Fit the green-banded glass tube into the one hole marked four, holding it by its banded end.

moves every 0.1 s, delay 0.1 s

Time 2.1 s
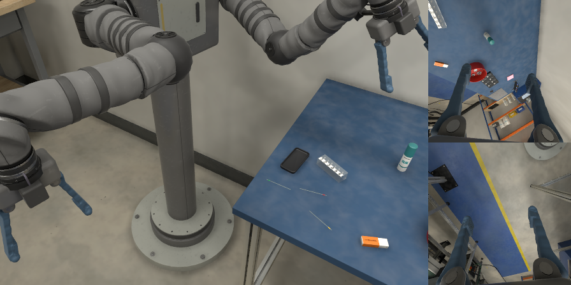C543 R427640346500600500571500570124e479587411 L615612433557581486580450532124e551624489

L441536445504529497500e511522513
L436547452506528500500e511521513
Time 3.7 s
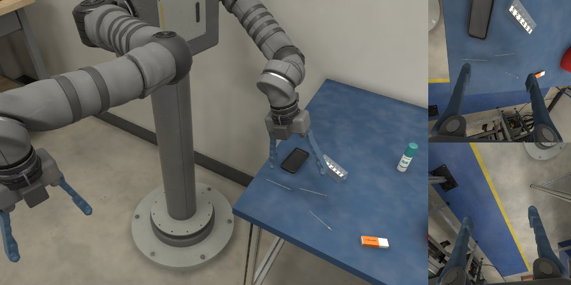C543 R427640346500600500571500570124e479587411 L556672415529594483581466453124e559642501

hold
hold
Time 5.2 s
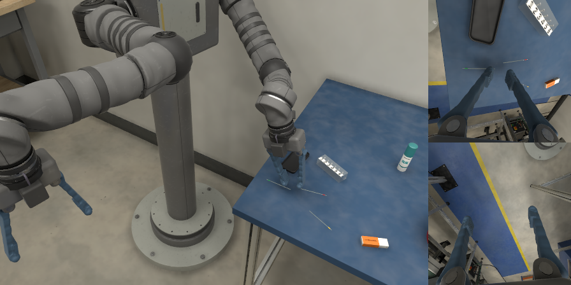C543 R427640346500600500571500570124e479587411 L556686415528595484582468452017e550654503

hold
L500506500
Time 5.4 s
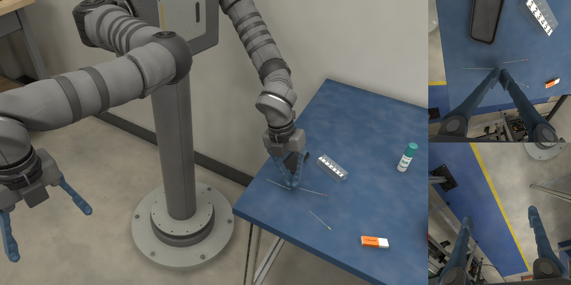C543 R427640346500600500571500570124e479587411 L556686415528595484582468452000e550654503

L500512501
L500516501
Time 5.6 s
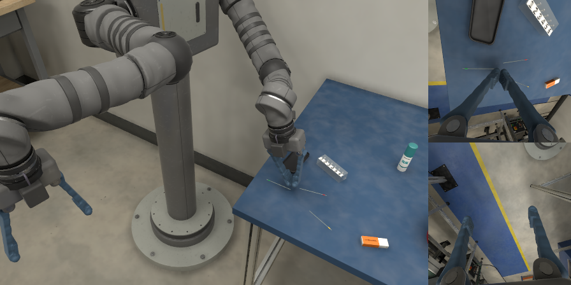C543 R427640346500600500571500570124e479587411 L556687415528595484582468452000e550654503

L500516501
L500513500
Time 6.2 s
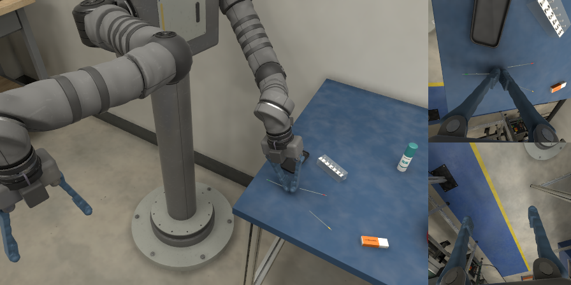C543 R427640346500600500571500570124e479587411 L555692417528595483582468452000e547658505

L478502513e503505507
L483502510
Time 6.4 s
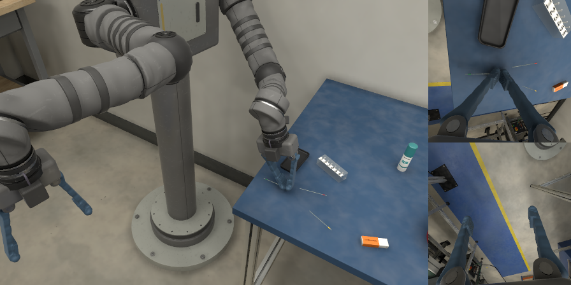C543 R427640346500600500571500570124e479587411 L551692418528594483581467452000e547659507

L491502506
hold
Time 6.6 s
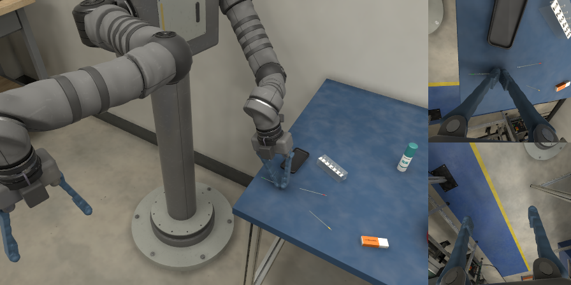C543 R427640346500600500571500570124e478587411 L549692420528594483581467452000e548660507

hold
hold
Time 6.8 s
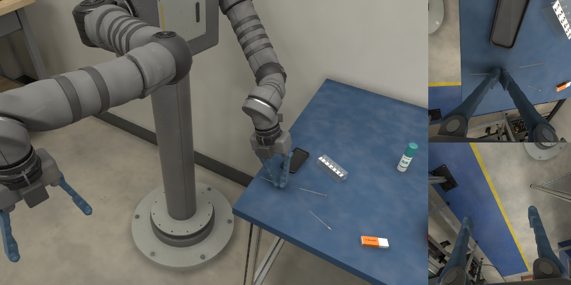C543 R427640346500600500571500570124e478587411 L549692420528595483581467452000e548660507

hold
L497502502
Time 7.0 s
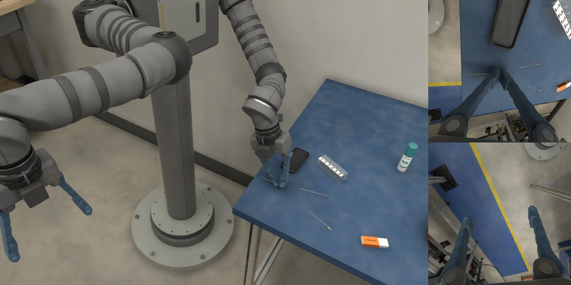C543 R427640346500600500571500570124e478587411 L549692420528595483582468452000e548660507

L494502504
L490502506
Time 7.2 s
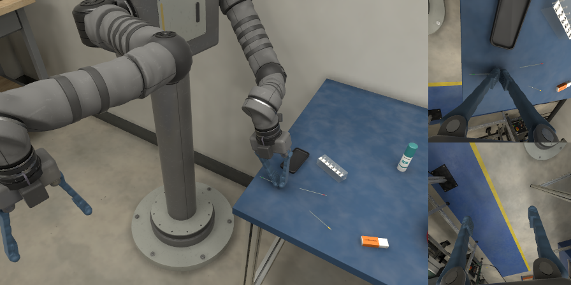C543 R427640346500600500571500570124e479587411 L549692420528595483582468452000e548660507

L487502508
L486502509
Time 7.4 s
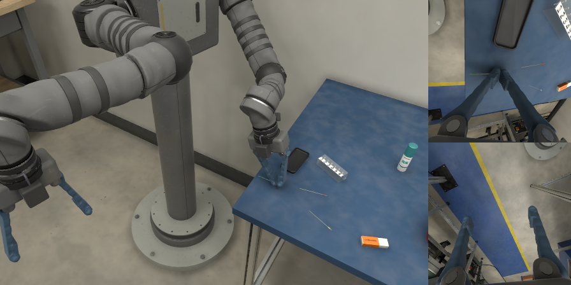C543 R427640346500600500571500570124e479587411 L547692421528595483581467452000e548660508

L485502509
L485503509
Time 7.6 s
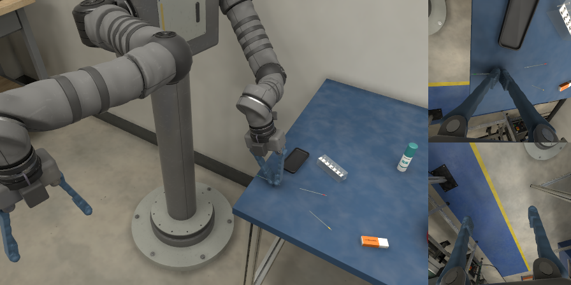C543 R427640346500600500571500570124e479587411 L545692422528594483581467452000e548661508

L485503508
L487503508
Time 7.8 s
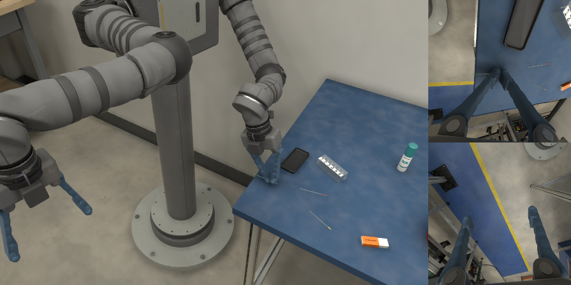C543 R427640346500600500571500570124e479587411 L543692424528594483581467452000e548661509

L489502507
L492502505
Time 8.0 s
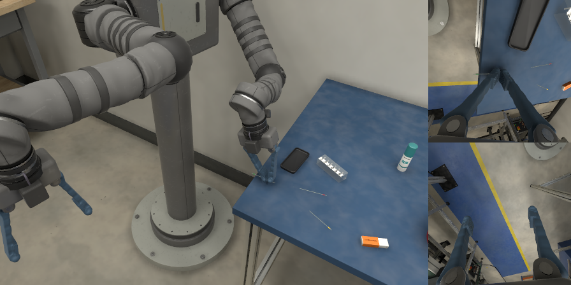C543 R427640346500600500571500570124e479587411 L541692425528594483581467452000e548662509

hold
hold
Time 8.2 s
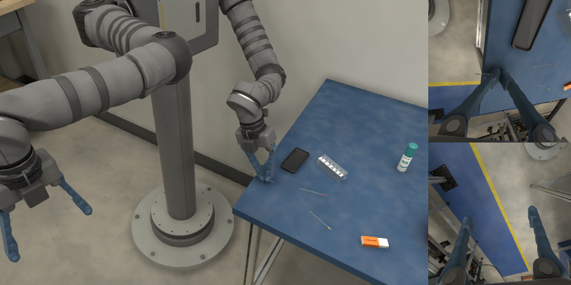C543 R427640346500600500571500570124e479587411 L539692425528594483581467452000e548662509

hold
hold
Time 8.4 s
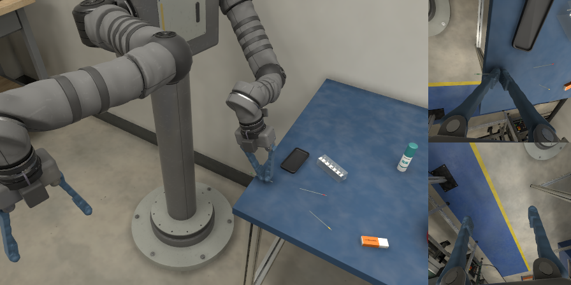C543 R427640346500600500571500570124e479587411 L539692426528595483581467452000e548662509

hold
hold
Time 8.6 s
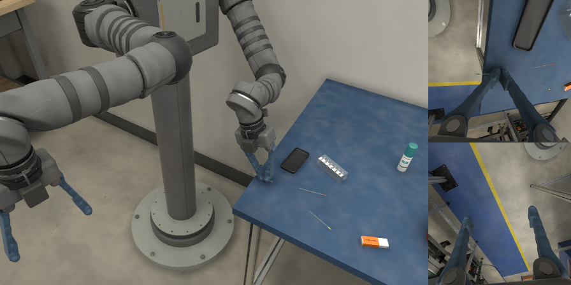C543 R427640346500600500571500570124e479587411 L539692426528595483581468452000e548662509

L500498500
L499494501500501499514e507493498
L497490502500507495500
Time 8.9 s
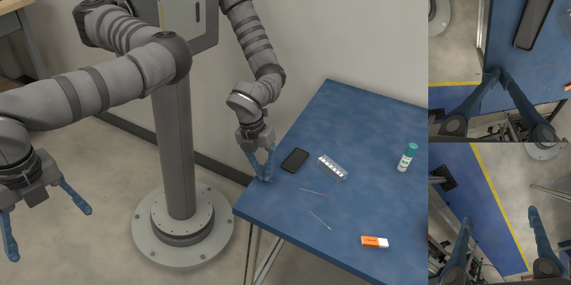C543 R427640346500600500571500570124e479587411 L539692426528595484581468452000e548661509

L494487504500516489500
L489486507501528481500
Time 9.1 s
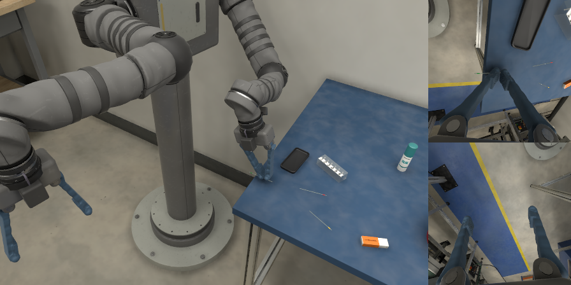C543 R427640346500600500571500570124e479587411 L539691426530594482579466449010e549660509

L486485509502537473500e523483501
L484487510504542467500e525477498
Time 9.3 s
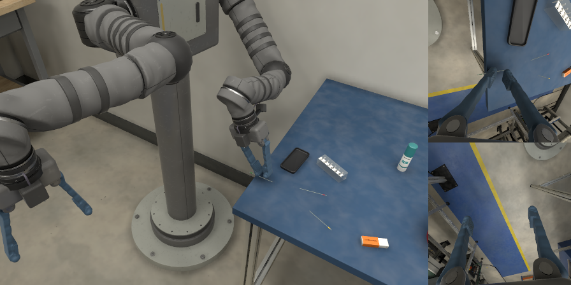C543 R427640346500600500571500570124e479587411 L537688427536590478566458438014e552659509

L484490510507543464500e524471493
L485495510510542461500e519466487
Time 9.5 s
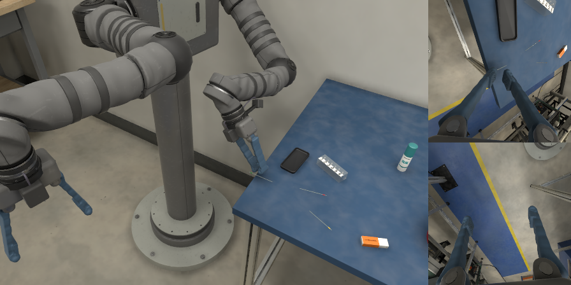C543 R427640346500600500571500570124e478587411 L534686429546583469541449424014e556656509

L486500510512539459500e512462481
L487505509515536457500e503459474
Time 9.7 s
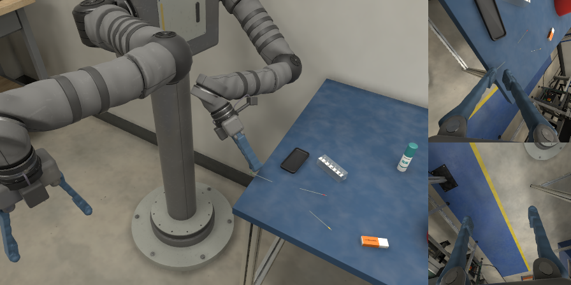C543 R427640346500600500571500570124e478587411 L532685430555574461511448416014e559651508

L488509508516533457500e494459469
L490512507515527462500e486465470
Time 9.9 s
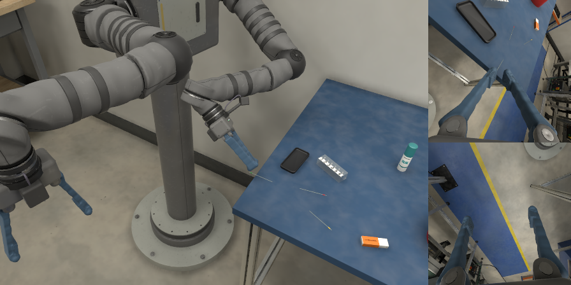C543 R427640346500600500571500570124e479587411 L529686432565560453476458413014e560641501

L493514506513520469500
L495513505509512480500
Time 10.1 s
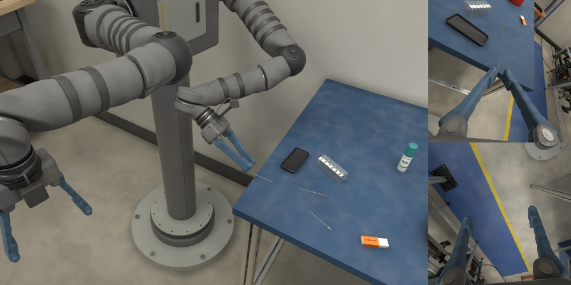C543 R427640346500600500571500570124e479587411 L528688433569552449460468414014e559638499

L496511503
L497507502
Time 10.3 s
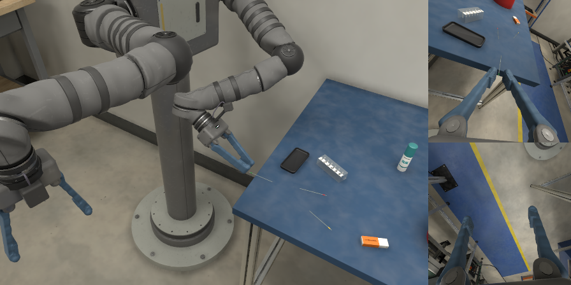C543 R427640346500600500571500570124e479587411 L527690433571546447452478415014e556635496

hold
L499502501500500500500
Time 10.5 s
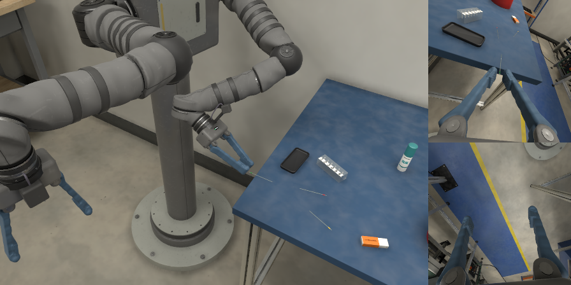C543 R427640346500600500571500570124e479587411 L527691433571546447451479416014e555635495

hold
L500500500
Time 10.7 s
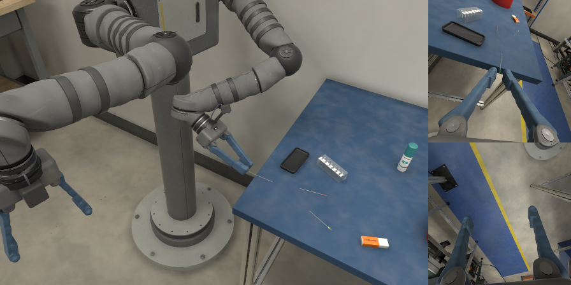C543 R427640346500600500571500570124e479587411 L526691434571546447451479416014e555636495

hold
L501501498
L505503496
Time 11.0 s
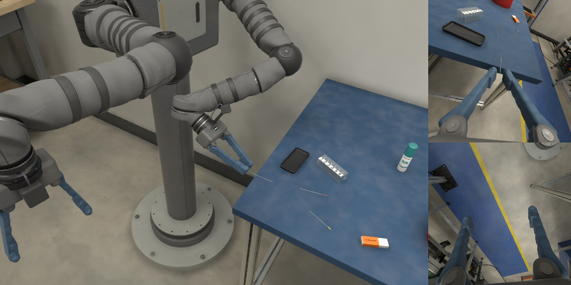C543 R427640346500600500571500570124e479587411 L526691434571546447451479416014e555636495

L508505494
L510506493
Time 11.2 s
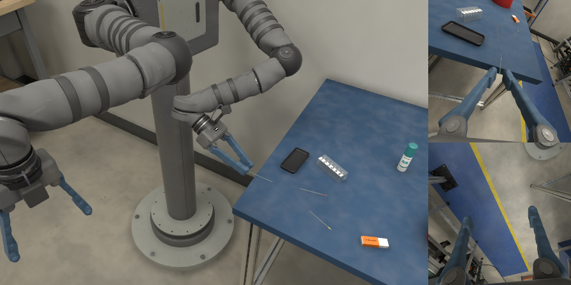C543 R427640346500600500571500570124e479587411 L527692433571546447451479416014e555637496

L509506493
L507505495
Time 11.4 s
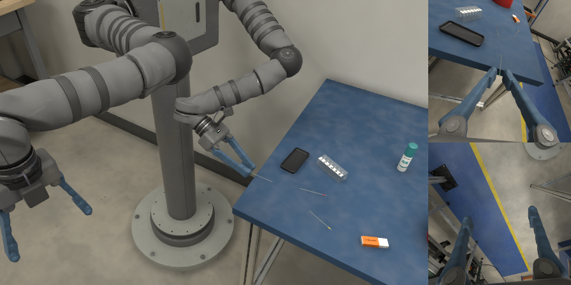C543 R427640346500600500571500570124e479587411 L529693432571546447451479415014e556638497

L505503496
hold
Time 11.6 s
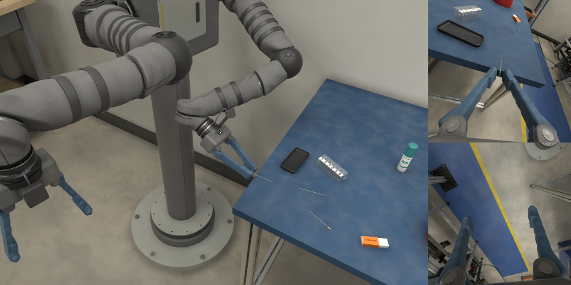C543 R427640346500600500571500570124e479587411 L530694431571546447451479415014e556640498

hold
hold
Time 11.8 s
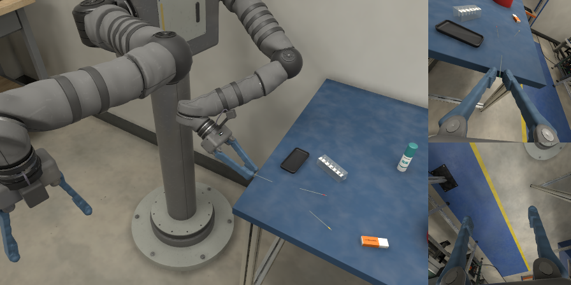C543 R427640346500600500571500570124e479587411 L530694431571546447451479416014e556640499

L500500500500500500486
hold
hold
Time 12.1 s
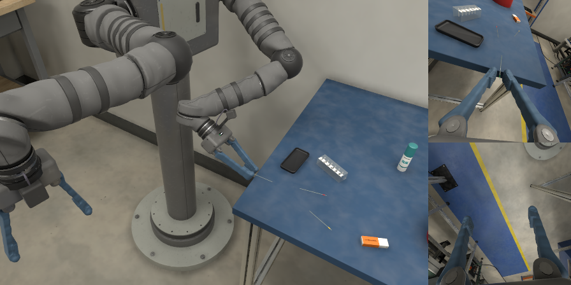C543 R427640346500600500571500570124e479587411 L530694431571546447451479416014e557641499

hold
hold
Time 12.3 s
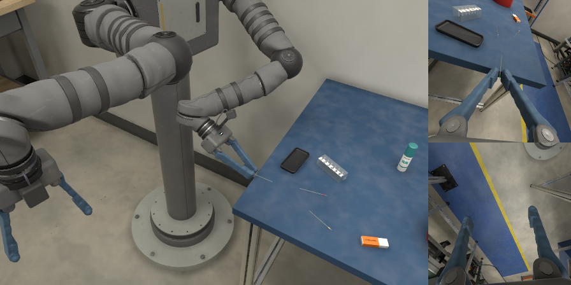C543 R427640346500600500571500570124e479587411 L530694431571546447451479416000e557641499

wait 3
L499497501
L498495501
